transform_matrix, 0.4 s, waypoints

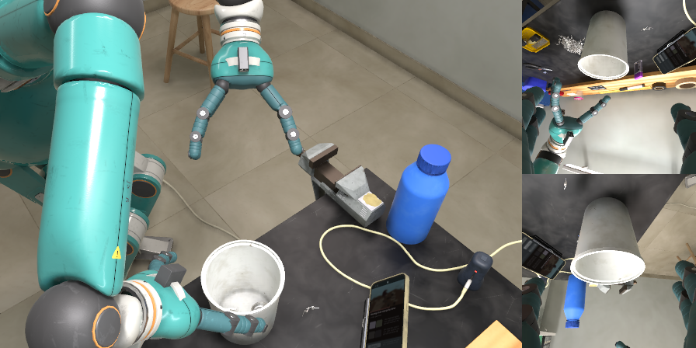R 442 -517 185, 30 56 -77, -89 46 -1, 126, tips 0 -76 146, 12 74 147, -12 74 146. L 463 -317 255, 15 -76 -63, 98 22 -3, 126, tips 0 73 146, 12 -73 147, -12 -74 146. Camera 542 -796 738, -8 66 -75, 99 12 0
right matrix: -0.354 -0.886 0.301 0.442 -0.683 0.465 0.563 -0.517 -0.639 -0.007 -0.769 0.185; gripper: 0.126; thumb: 0.000 -0.076 0.146; index: 0.012 0.074 0.147; middle: -0.012 0.074 0.146
left matrix: -0.161 0.976 0.147 0.463 0.610 0.215 -0.763 -0.317 -0.776 -0.033 -0.629 0.255; gripper: 0.126; thumb: 0.000 0.073 0.146; index: 0.012 -0.073 0.147; middle: -0.012 -0.074 0.146

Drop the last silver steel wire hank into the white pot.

right matrix: -0.380 -0.873 0.305 0.430 -0.686 0.487 0.540 -0.527 -0.620 -0.005 -0.785 0.212
left matrix: -0.160 0.976 0.146 0.463 0.610 0.214 -0.763 -0.317 -0.776 -0.033 -0.630 0.254; thumb: 0.000 0.075 0.145
